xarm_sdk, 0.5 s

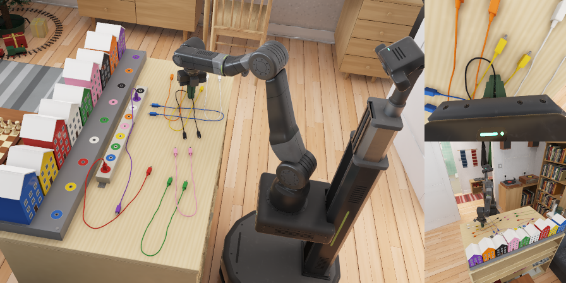R 513 -288 878, 0 0 -100, -88 -48 0, 2. Base. Camera 299 1066 1962, 6 -71 -70, -99 -15 7
arm.set_servo_cartesian([513.1, -287.7, 878.0, 179.8, 0.0, -61.5])
arm.set_gripper_position(14)
base.move(0.0, 0.0, 0.0)

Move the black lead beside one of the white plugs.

arm.set_servo_cartesian([505.8, -308.2, 903.5, 179.9, 0.1, -52.5])
arm.set_gripper_position(0)
base.move(-0.1, 0.0, 0.0)
